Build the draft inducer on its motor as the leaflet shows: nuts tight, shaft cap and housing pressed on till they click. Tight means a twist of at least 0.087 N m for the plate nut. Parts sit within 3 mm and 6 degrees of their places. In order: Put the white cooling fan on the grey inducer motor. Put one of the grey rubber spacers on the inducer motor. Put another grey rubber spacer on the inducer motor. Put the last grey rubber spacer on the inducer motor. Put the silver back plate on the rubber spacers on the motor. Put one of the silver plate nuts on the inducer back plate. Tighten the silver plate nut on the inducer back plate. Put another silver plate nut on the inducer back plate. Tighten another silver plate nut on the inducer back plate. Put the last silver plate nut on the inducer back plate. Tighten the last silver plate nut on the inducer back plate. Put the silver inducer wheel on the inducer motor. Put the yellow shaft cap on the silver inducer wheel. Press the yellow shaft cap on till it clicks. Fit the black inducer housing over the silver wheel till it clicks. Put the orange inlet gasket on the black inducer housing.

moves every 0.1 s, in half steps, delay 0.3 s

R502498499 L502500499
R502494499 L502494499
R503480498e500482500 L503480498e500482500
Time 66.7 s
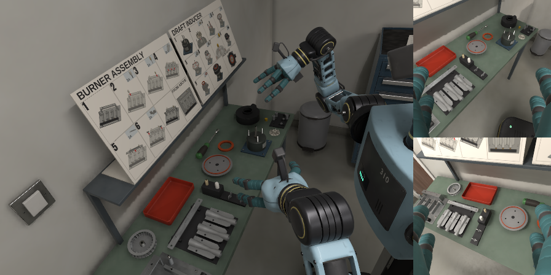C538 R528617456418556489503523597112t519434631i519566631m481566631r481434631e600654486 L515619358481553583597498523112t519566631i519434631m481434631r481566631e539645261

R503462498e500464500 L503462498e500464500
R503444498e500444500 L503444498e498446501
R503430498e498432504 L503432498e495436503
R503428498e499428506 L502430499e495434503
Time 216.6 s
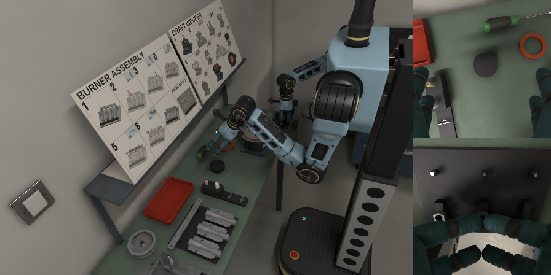C538 R574718544507600496544500590002t519491609i519510609m481506609r481492609e641645568 L490674462462587533565500576112t519566631i519434631m481434631r481566632e564676419

Rt500504498r500503497
Rt500503499
Ri500496498
Rt500504498i500495497m500496497r500504497
Ri500494496
Rm500495496r500505497
hold
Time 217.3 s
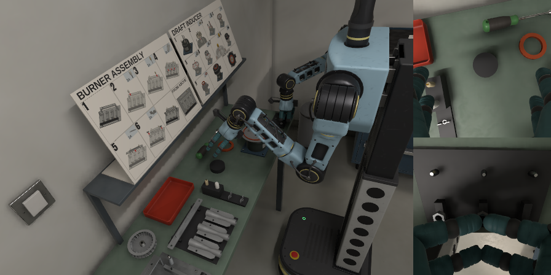C538 R574718544507600496544500590000t519492609i519509609m481505608r481493608e641645568 L490674462462587533565500576112t519566631i519434631m481434631r481566632e564676419

R502492499
R502478499e498486511
R494460492500486500500
R483444480500462500500
R468434464500432500500
R453430450500406500500
R442432441500388500500
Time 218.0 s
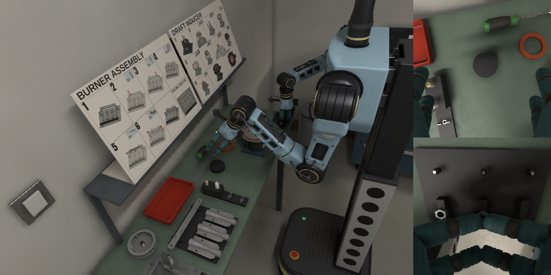C538 R573714544507600497541500591000t519492609i519509609m481505608r481493608e640644570 L490674462462587533565500576112t519566631i519434631m481434631r481566632e564676419

R434436437500378500500
R428442436500374500500
R423450435500374500500
R421458433500378500500e383508482
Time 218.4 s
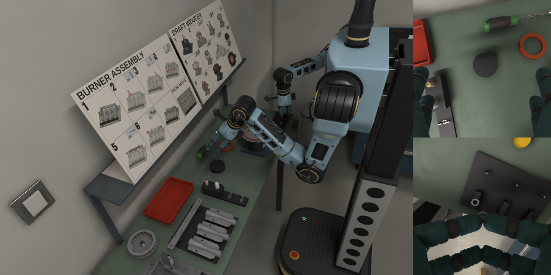C538 R566704537508600500493500600000t519493609i519509608m481505608r481493608e629648569 L490674462462587533565500576112t519566631i519434631m481434631r481566632e564676419

R421466433500382500500e383488489
R425474438500392500500e390480489
R430480442500400500500
R436486447500412500500
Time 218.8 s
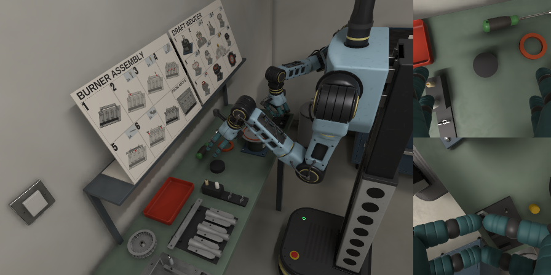C538 R554696527506600505432500574000t519493609i519509608m481505608r481493608e611651566 L490674462462587533565500576112t519566631i519434631m481434631r481566632e564676419

R444492451500422500500
R451498458500434503500
R459504463500444503500
R471508472500458503500
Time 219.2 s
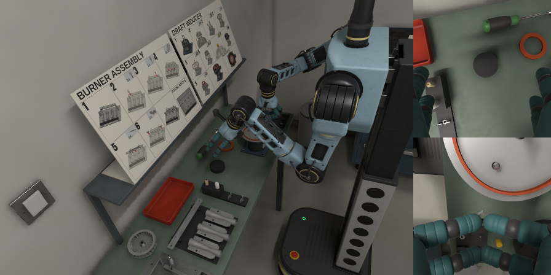C538 R543694518503600508404501528000t519492609i519509609m481505608r481493608e597649563 L490674462462587533565500576112t519566631i519434631m481434631r481566632e564676419

R483512483498474501500
R493512490
R498510497
R500508497
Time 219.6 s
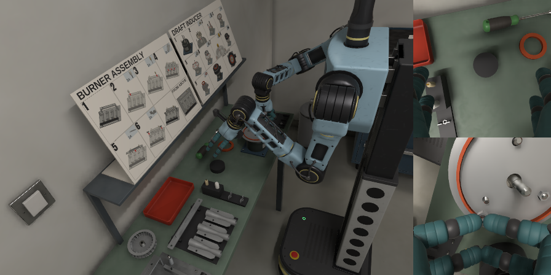C538 R536694513500600508400500499000t519492609i519509609m481505608r481493608e591648560 L490674462462587533565500576112t519566631i519434631m481434631r481566632e564676419

hold
hold
hold
Rt500505496
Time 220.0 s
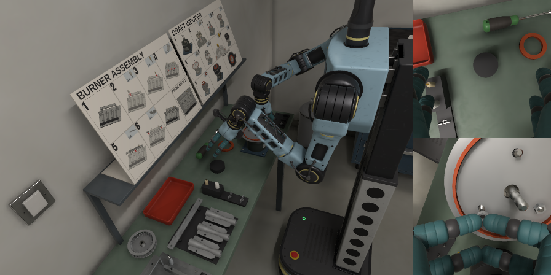C538 R535696512500600508400500495000t519492609i519509609m481505608r481493608e591649560 L490674462462587533565500576112t519566631i519434631m481434631r481566632e564676419

hold
hold
hold
hold
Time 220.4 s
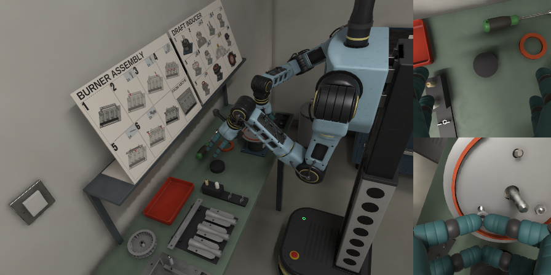C538 R535696512499600507400500495000t519493609i519509609m481505608r481493608e591649560 L490674462462587533565500576112t519566631i519434631m481434631r481566632e564676419

R503498500
hold
Rt500503498i500492494
hold
